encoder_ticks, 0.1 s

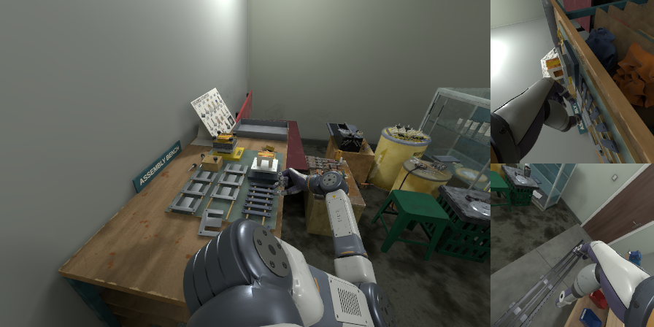R joints 97 15 -73 83 -120 94 -117, 625 1 287, 0 0 -100, 100 0 0, 96, tips 15 -12 123, 21 106 124, 4 106 125, -13 107 122, -28 104 102. L joints 45 2 69 92 -97 -64 -15, 252 685 71, -86 15 -48, -17 -99 -1, 13, tips 15 -27 124, 15 -66 125, 7 -44 74, -10 -40 66, -22 -39 60. Torso joints 681. Base. Head 83 31. Camera 61 89 565, 10 85 -52, 99 -12 0
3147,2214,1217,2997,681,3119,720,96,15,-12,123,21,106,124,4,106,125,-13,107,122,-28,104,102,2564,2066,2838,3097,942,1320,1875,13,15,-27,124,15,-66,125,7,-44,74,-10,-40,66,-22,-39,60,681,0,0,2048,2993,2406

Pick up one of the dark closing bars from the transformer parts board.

3147,2214,1217,2998,681,3120,720,96,15,-12,123,21,106,124,4,106,125,-13,107,122,-28,104,102,2508,2119,2799,2957,885,1346,1934,6,15,-34,122,16,-59,123,7,-44,73,-10,-40,65,-21,-40,59,681,0,0,2048,2993,2406
